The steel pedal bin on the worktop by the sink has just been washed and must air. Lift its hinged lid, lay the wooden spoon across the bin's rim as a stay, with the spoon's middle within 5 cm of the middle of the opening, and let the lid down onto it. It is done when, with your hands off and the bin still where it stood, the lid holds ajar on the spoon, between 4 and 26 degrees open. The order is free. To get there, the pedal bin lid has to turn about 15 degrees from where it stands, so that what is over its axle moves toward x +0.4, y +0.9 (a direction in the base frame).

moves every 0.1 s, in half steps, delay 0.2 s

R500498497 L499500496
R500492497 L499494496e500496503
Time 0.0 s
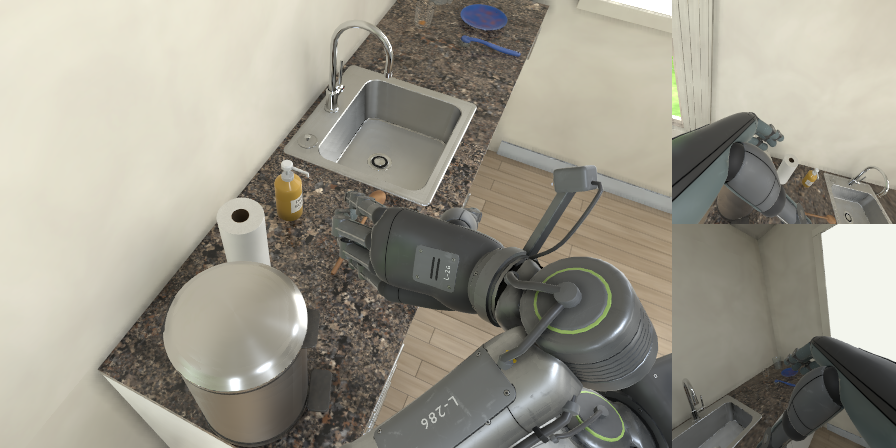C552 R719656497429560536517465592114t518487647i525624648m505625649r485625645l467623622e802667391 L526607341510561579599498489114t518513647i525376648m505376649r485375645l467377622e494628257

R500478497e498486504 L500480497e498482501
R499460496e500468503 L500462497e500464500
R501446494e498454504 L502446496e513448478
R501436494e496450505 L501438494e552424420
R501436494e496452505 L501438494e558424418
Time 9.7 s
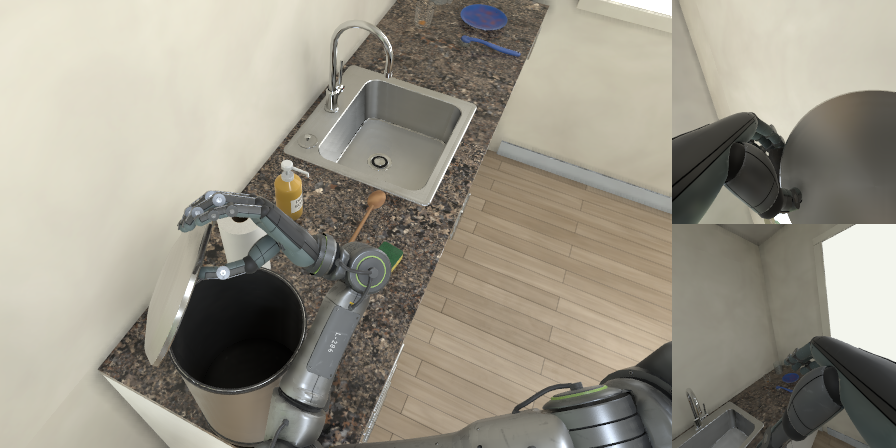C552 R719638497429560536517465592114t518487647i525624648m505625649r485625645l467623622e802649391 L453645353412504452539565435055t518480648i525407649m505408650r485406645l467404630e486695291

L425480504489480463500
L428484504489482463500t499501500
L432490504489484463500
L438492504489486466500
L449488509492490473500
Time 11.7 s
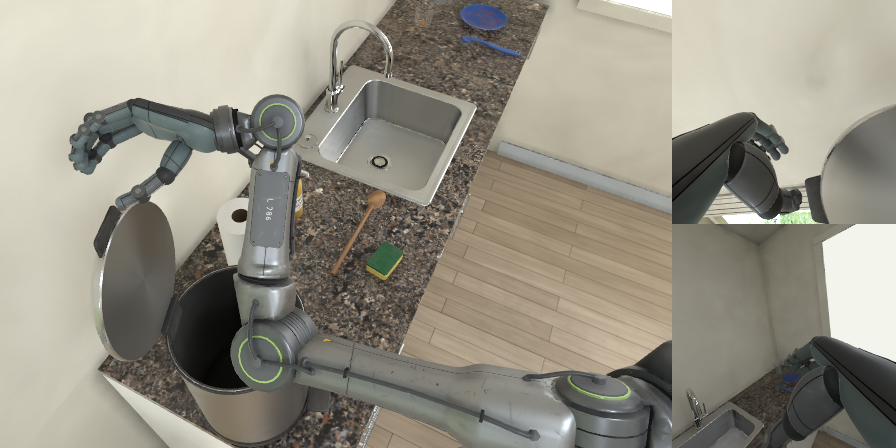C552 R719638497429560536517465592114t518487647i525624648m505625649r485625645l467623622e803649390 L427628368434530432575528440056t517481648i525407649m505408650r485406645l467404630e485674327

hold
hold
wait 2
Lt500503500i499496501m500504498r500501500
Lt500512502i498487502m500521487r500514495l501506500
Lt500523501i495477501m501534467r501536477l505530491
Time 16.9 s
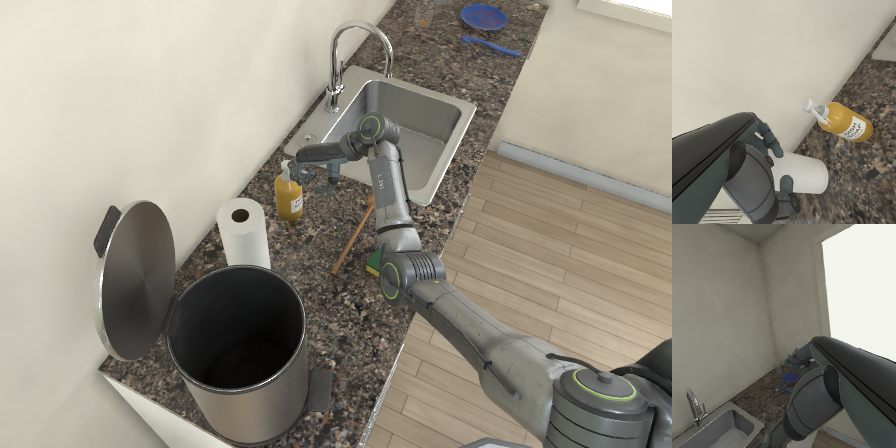C552 R719638497429560536517465592114t518487647i525624648m505625649r485625645l467623622e803648390 L493732455471590466588511454017t520468628i520420630m507448588r488452579l475454571e545707378

L578590536516500488500
L578590536521500484500
L578588536524500482500
L577590535527500477500
L574586534529500475500
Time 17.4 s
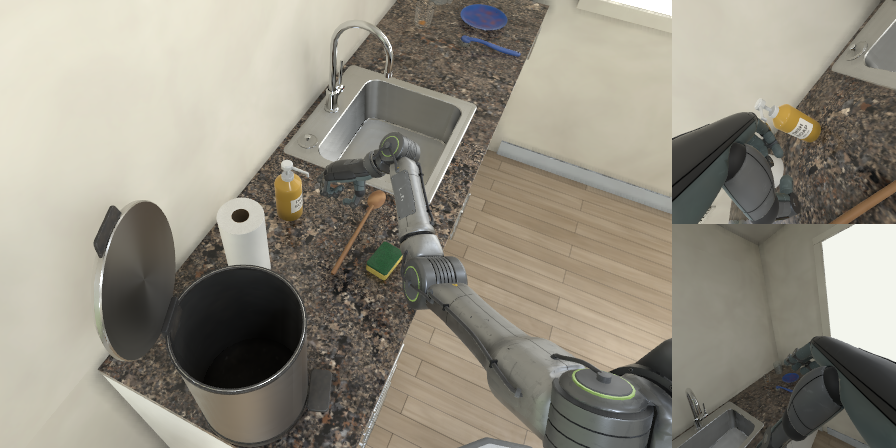C552 R719638497429560536517465592114t518487647i525624648m505625649r485625645l467623622e803648390 L511753465480595477589507454017t520468628i520420630m507448588r488452579l475454571e557712379

L563580530529500475500
L551572524529500478500
L532570513521500484500
L516568505
L504562499505500496500
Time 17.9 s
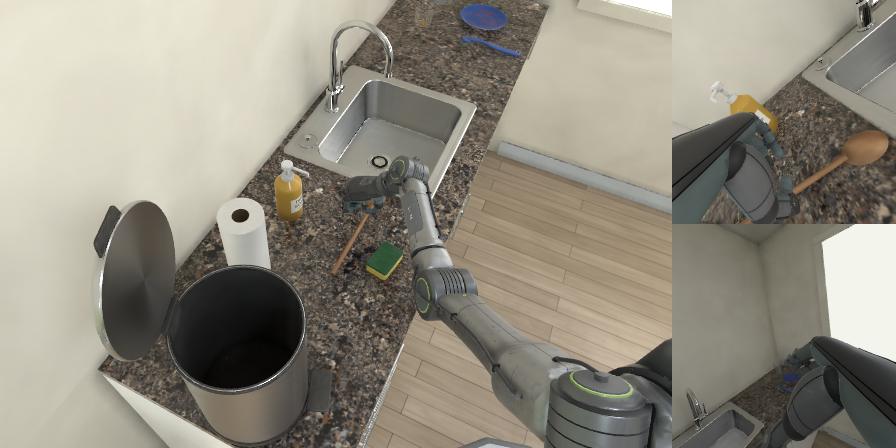C552 R719638497429560536517465592114t518487647i525624648m505625649r485625645l467623622e803648390 L527773473498600497589501455017t520468628i520420630m507448588r488452579l475454571e563718376

L500554497
L499532496
L499514496
hold
hold
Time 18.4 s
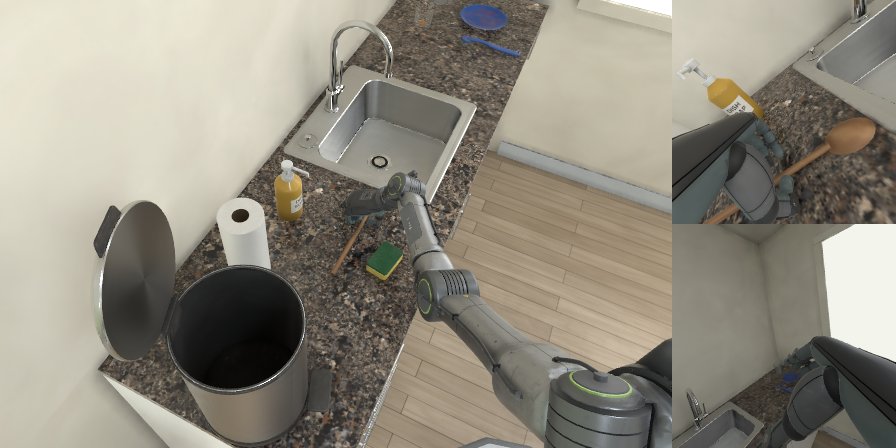C552 R719638497429560536517465592114t518487647i525624648m505625649r485625645l467623622e803648390 L529785474500600500589500455017t520468628i520420630m507448588r488452579l475454571e564719376

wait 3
L496496495
hold
hold
L498496494
hold
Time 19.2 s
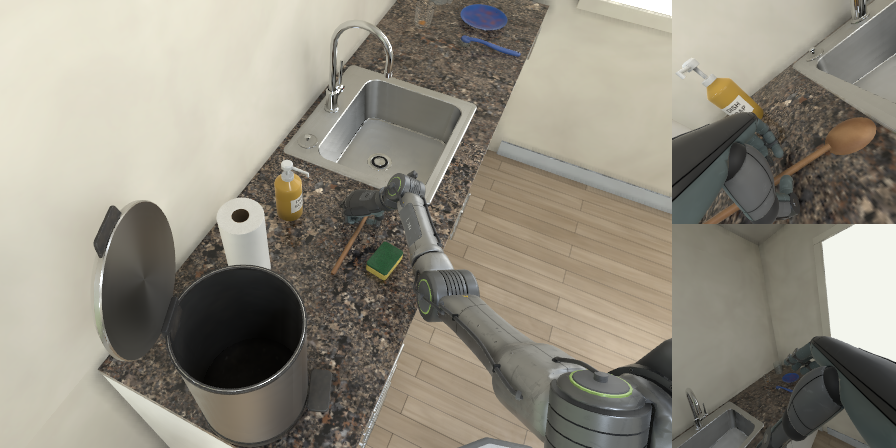C552 R719638497429560536517465592114t518487647i525624648m505625649r485625645l467623622e803648390 L529785474500600500590500455017t520468628i520420630m507448588r488452579l475454571e564719376

hold
hold
L499502496
L501506494
L501510494
L501510494
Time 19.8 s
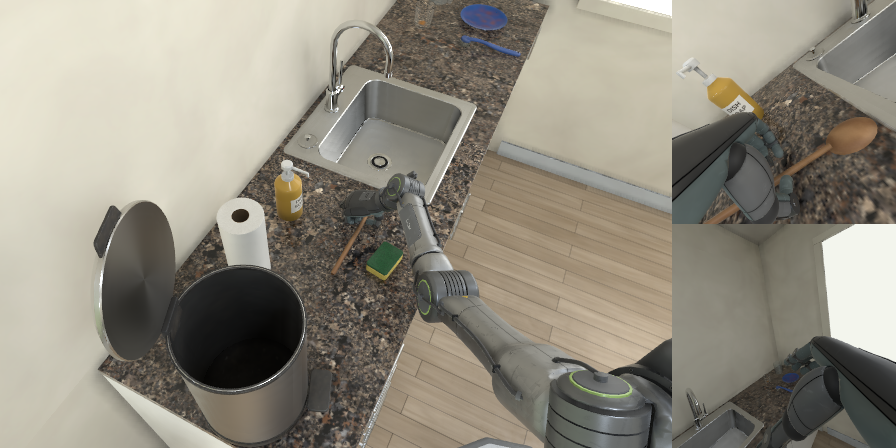C552 R719638497429560536517465592114t518487647i525624648m505625649r485625645l467623622e803648390 L528785474500600500590500455017t520468628i520420630m507448588r488452579l475454571e564719375

L501510494
L502508496
L502510496
L499508496
L499508496
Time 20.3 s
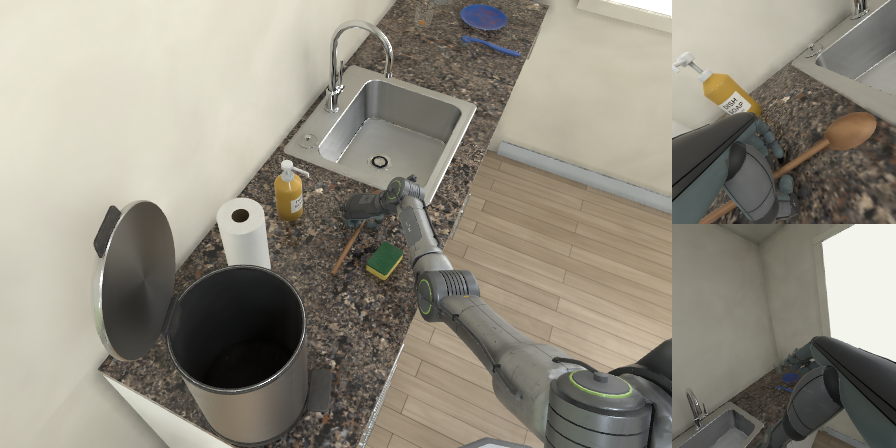C552 R719638497429560536517465592114t518487647i525624648m505625649r485625645l467623622e803648390 L529788474500600500590500455017t520468628i520420630m507448588r488452579l475454571e564719376

L499508496
L499510496
L499496496
hold
hold
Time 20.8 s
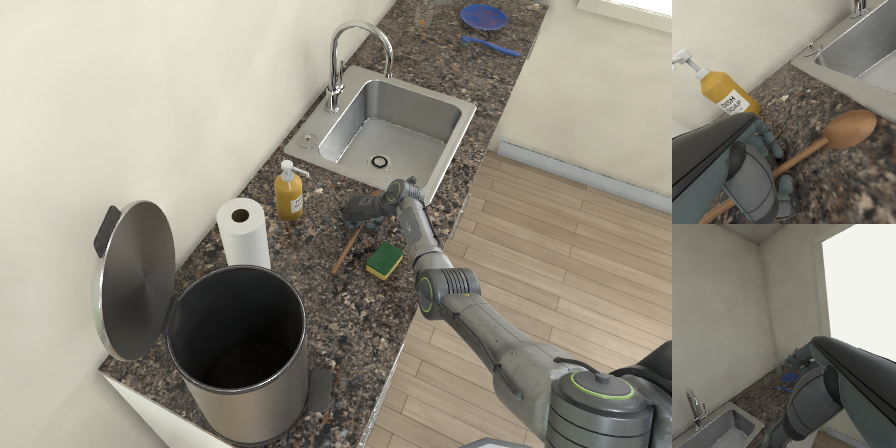C552 R719638497429560536517465592114t518487647i525624648m505625649r485625645l467623622e803648390 L529790474500600500590500455016t520468628i521421629m507448588r488452579l475454571e564718376

hold
hold
hold
L501498494t501497500i500502500
Lt500495500i500505500
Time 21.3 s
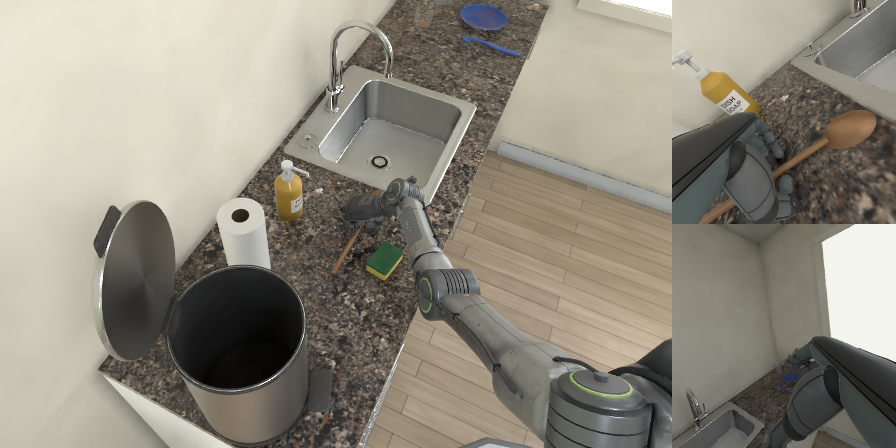C552 R719638497429560536517465592114t518487647i525624648m505625649r485625645l467623622e803648390 L529789474500600500590500455016t520468628i521420629m507448588r488452579l475454571e564718376

hold
Lt500497500i500505500
Li500505500
Li500505500
Lt500498500i500505500
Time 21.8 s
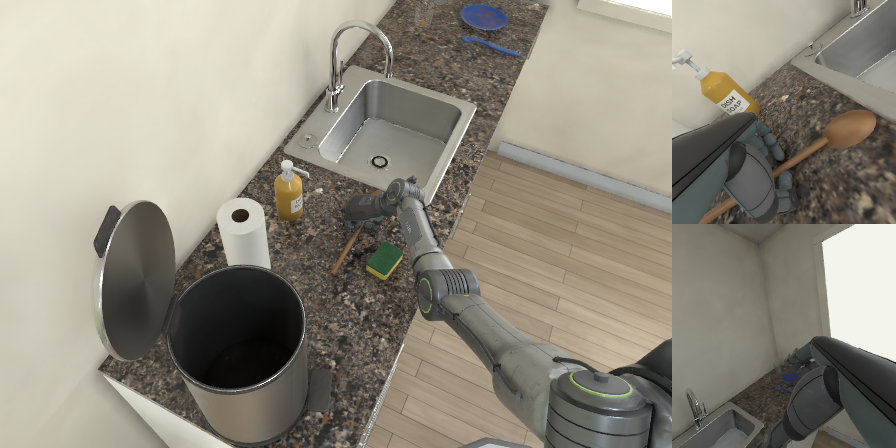C552 R719638497429560536517465592114t518487647i525624648m505625649r485625645l467623622e803648390 L529789474500600500590500455008t520463628i521426629m507449588r488452579l475454571e564719376

Lt500497500i500505500
Lt500497500i500505500
Lt500496500i500505500
Lt500496500i501505500
Lt500500499i500501499
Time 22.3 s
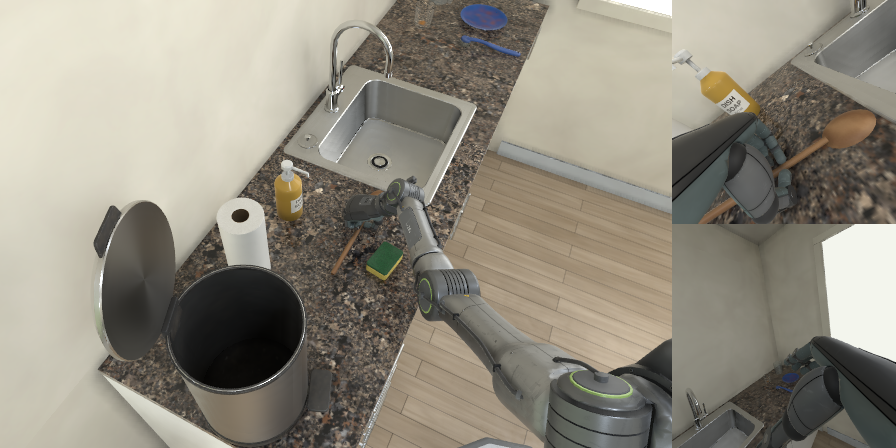C552 R719638497429560536517465592114t518487647i525624648m505625649r485625645l467623622e803648390 L529789473500600500590500455001t521460628i522433630m507449588r488452579l475454571e564719376

L499498496t501497498i501503498m500500499r500500498l500500499
Lt501493496i501506496m500500496r500500496l501500497
L499494496t501491496i501508496
L499490496m500500496r500500496l501499497
L499484496t501491496i502508496m500500496r500500497l501499497
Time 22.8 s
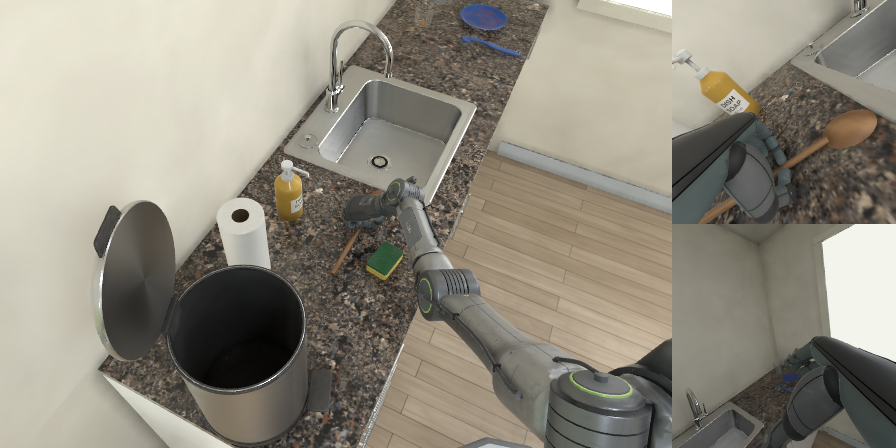C552 R719638497429560536517465592114t518487647i525624648m505625649r485625645l467623622e803648390 L529790473500600500590500455000t521458627i522435629m507448585r488452576l475454569e564718376

L499476496m500500496r500500497l501499497
L499468496m500500496r500499497l500500497
L499462496i501509496m500500496r500499497l500500497
L499460496t501492497m500500496r499499497
L499462496m500499497r499499497l500499498
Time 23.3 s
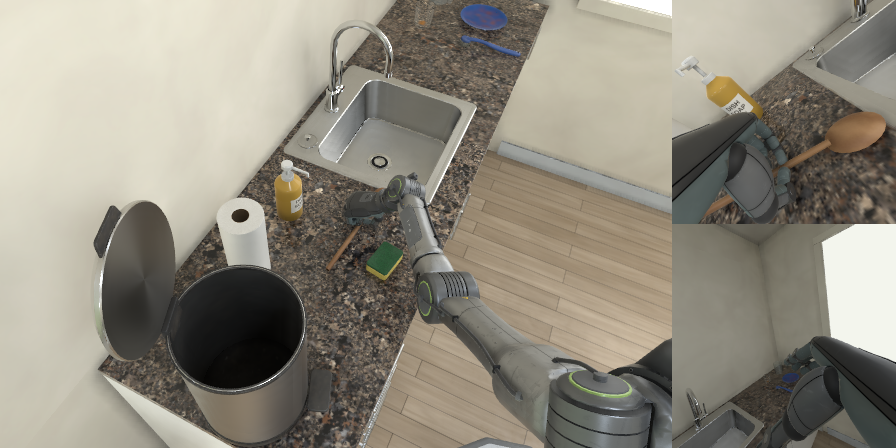C552 R719638497429560536517465592114t518487647i525624648m505625649r485625645l467623622e803648390 L529785473500600500589500455000t521457627i523435629m508448579r489452571l475452564e564720375

L499470496
L498482497m500498499r500499498l500499499
hold
L499496498i501508494r500498499l500499499
L500496497
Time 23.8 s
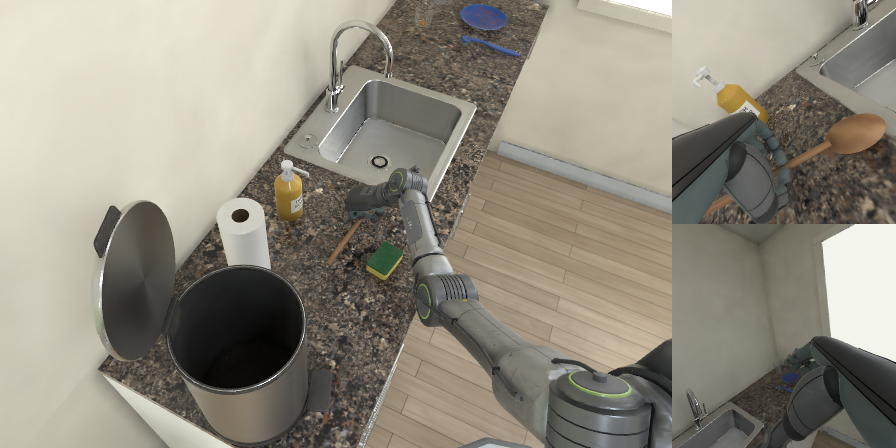C552 R719638497429560536517465592114t518487647i525624648m505625649r485625645l467623622e803648390 L529779473500600500590500455000t521457628i523436630m508447575r488450567l474451561e564721374

hold
L498490497499500498500
L494472495492504493500
L485448494486508488500
L480420490478514481500
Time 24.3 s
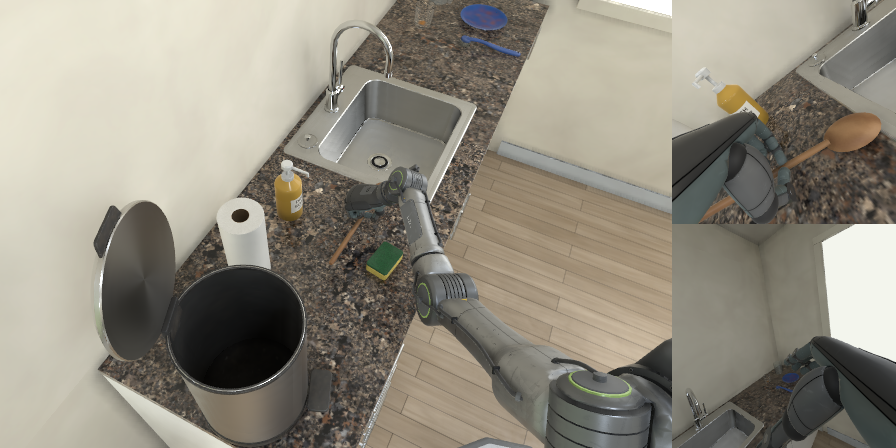C552 R719638497429560536517465592114t518487647i525624648m505625649r485625645l467623622e803648390 L529777473502600498589498455000t521457627i522435630m508446575r488449567l474450561e563719375

L476402488475518477500
L471384485473524475500
L467378480475528477500
L461374475477530480500
L454376469480532480500
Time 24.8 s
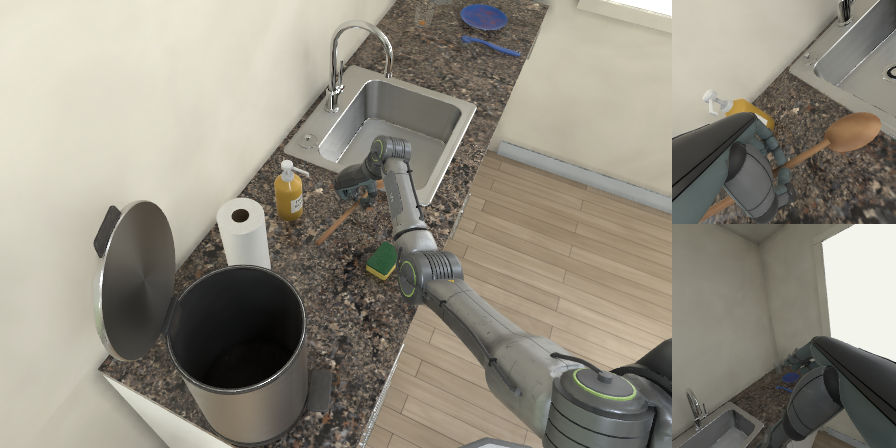C552 R719638497429560536517465592114t518487647i525624648m505625649r485625645l467623622e803648390 L524759471514597481581478446000t521457627i522435630m508446575r488449567l474450561e554709380

L445380464482532483500
L439386459486532485500
L429394453489532488500
L423404448492534489500
L415412441494534489500
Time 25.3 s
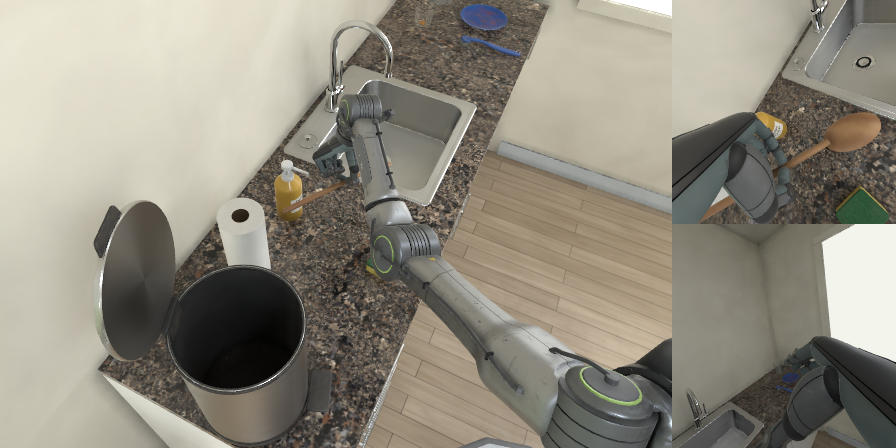C552 R719638497429560536517465592114t518487647i525624648m505625649r485625645l467623622e803648390 L513732463518591463562460432000t521457627i522435630m508446575r488449567l474450561e540692383

L410422435497534490500
L408428429503534490500
L408436425507534492500
L407442420508534494500
L409448416509536496500
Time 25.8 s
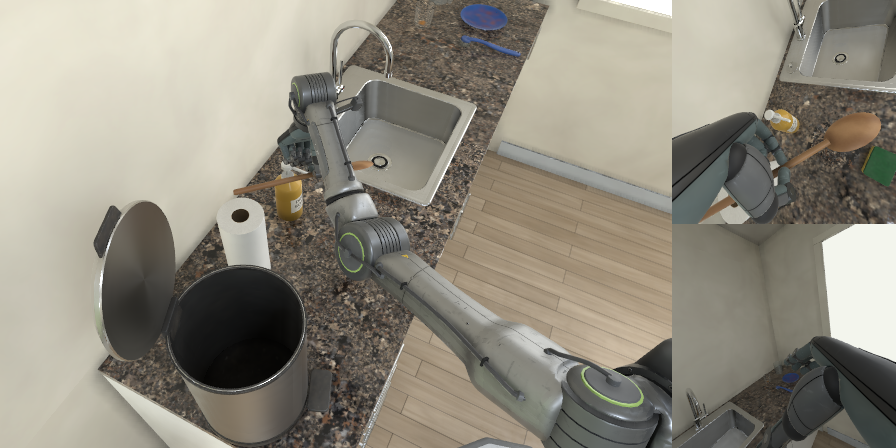C552 R719638497429560536517465592114t518487647i525624648m505625649r485625645l467623622e803648390 L493713450514589457538455419000t521457627i522435630m508446575r488449567l474450561e523681377

L410452410509536496500
L415456404512538499500
L419456400513538500500
L427458394514540502500
L434458390514540502500
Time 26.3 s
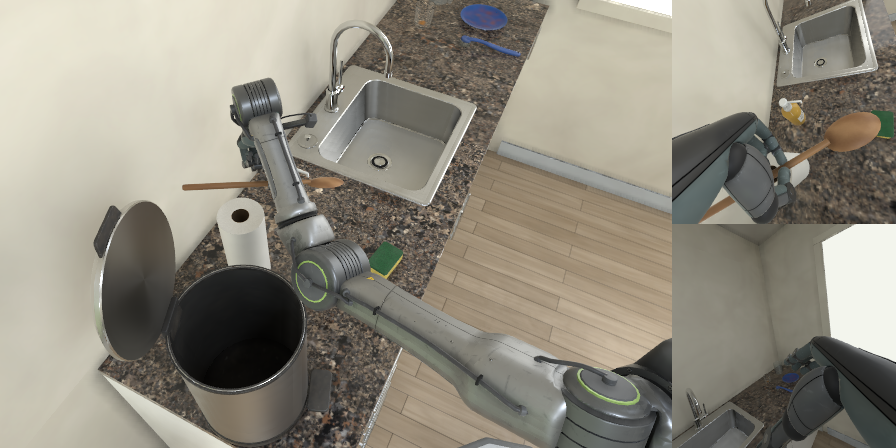C552 R719638497429560536517465592114t518487647i525624648m505625649r485625645l467623622e803648390 L472702431503592462512461408000t521457627i522435630m508446575r488449567l474450561e505678361

L445458384512542503500
R501498494 L458456381511542504500
L473458378508542504500
L488462378505544504500
L501466379504544502500
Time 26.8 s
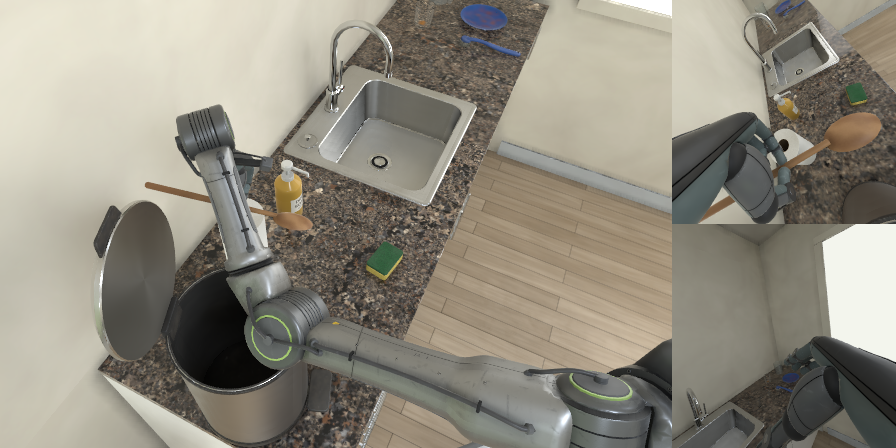C552 R719638497429560536517465592114t518487647i525624648m505625649r485625645l467623622e803648390 L458693407489596473481471406000t521457627i522435630m508446575r488449567l474450561e489676336

L511474382500544500500
L520482384497544500500
L525494388495544496500
L528502391495544494500
L529510395494544492500
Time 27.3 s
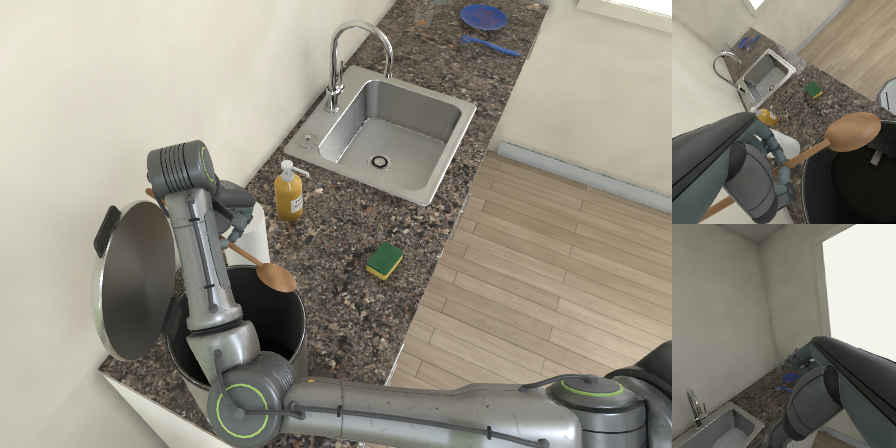C552 R719638497429560536517465592114t518487647i525624648m505625649r485625645l467623622e803649390 L458687378477596481447471420000t521457627i522435630m508446575r488449567l474450561e479669302

L528516398494544489500
L526522402498544487500
L522528410499540486500
L518532424502534486500
L512538443503526488500
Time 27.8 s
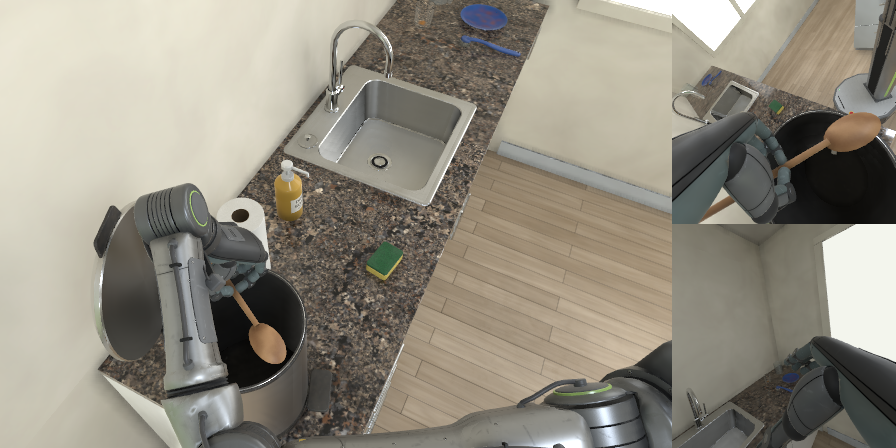C552 R719638497429560536517465592114t518487647i525624648m505625649r485625645l467623622e803649391 L463690358477596486423473442000t521457627i522435630m508446575r488449567l474450561e478660282

L506542465502516493500t502493497i502509494
L502544483
L501538494
L502526499
L502514496
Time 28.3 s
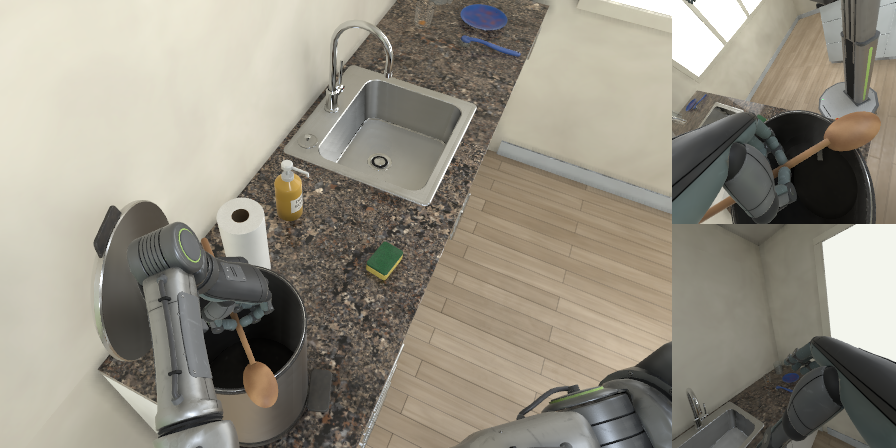C552 R719638497429560536517465592114t518487647i525624648m505625649r485625645l467623622e802649391 L465699349481598491413479455000t521457627i523435629m508446575r488449567l474450561e480654270

hold
hold
hold
hold
hold
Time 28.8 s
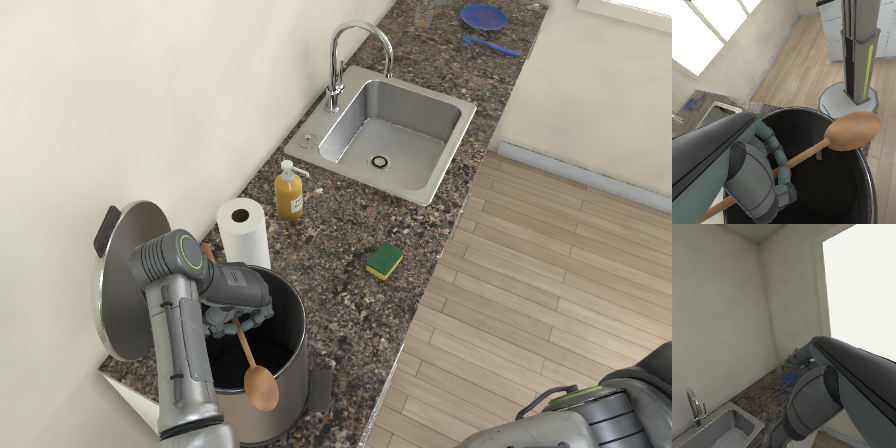C552 R719637497429560536517465592114t518487647i525624648m505625649r485625645l467623622e802649391 L465702349481598490414479454000t521457627i523435629m508446575r488449567l474450561e480656269

hold
L504498499
hold
L504498499
hold
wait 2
